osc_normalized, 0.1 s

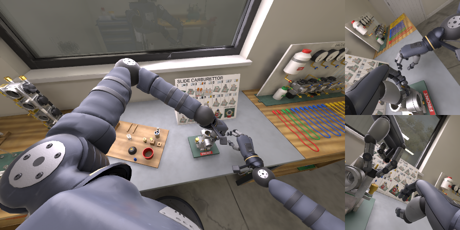R 566 -48 73, 50 51 -70, 63 34 70, 23, tips 15 28 124, 24 66 125, 6 66 126, -10 40 66, -21 39 60. L 487 25 127, 0 0 -100, -82 57 0, 7, tips 22 -35 124, 24 -60 126, 6 -56 124, -9 -41 58, -21 -40 53. Base. Head 32 48. Camera 117 43 633, 56 36 -74, 54 -84 0

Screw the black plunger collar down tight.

[0.000, 0.000, 0.000, 0.000, 0.000, 0.000, 0.52, 0.000, 0.000, 0.000, 0.000, 0.000, 0.000, 0.000, 0.000, 0.000, 0.000, 0.000, 0.000, 0.000, 0.000, 0.000, 0.000, 0.000, 0.000, 0.000, 0.000, 0.000, 0.89, 0.055, 0.110, 0.040, 0.014, -0.078, 0.027, -0.001, -0.034, 0.016, 0.000, 0.000, 0.000, -0.001, 0.002, 0.012, 0.000, 0.000, 0.000, 0.000, 0.000]
